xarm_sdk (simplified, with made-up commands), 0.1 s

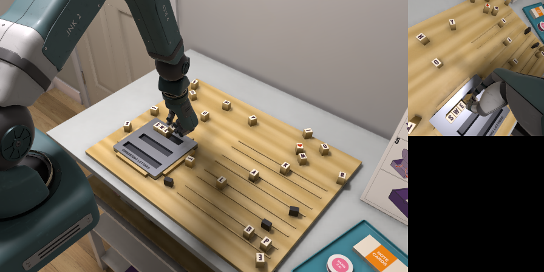R 529 157 881, -1 61 -79, 11 -79 -61, 6, tips 16 31 125, 16 61 126, 6 44 69. Base. Camera -41 -484 1627, 54 50 -68, 67 -74 -1
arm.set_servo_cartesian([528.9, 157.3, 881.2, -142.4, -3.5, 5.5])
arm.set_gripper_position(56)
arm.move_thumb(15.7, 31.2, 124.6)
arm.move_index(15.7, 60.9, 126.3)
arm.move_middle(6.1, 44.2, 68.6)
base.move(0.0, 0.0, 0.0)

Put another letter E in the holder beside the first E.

arm.set_servo_cartesian([528.0, 157.4, 868.1, -142.4, -3.4, 5.1])
arm.set_gripper_position(0)
arm.move_thumb(16.3, 36.2, 123.4)
arm.move_index(16.5, 55.0, 124.8)
arm.move_middle(6.0, 44.1, 68.3)
